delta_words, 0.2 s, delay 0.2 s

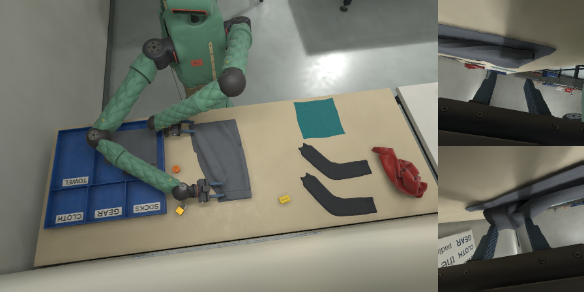R -18 1187 236, 91 39 11, -12 0 99, 48. L -179 1173 593, 89 44 12, -13 0 99, 48. Base. Camera 1237, -2 93 37, 100 2 0

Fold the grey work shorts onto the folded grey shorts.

R left 2 up 3 tipleft 1 L left 2 up 2 tipleft 1 B500500500
